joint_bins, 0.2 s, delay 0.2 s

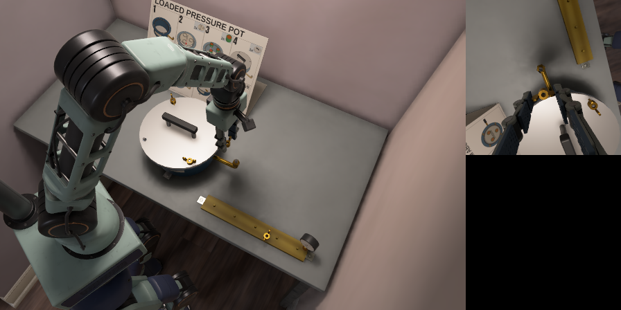R joints 25 23 32 118 -18 43 -90, 443 16 183, 0 0 -100, -95 -30 0, 39. Torso joints 402. Camera 124 -408 1072, 30 37 -88, 78 -62 0

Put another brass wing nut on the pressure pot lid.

110 136 128 112 125 137 145 54 128
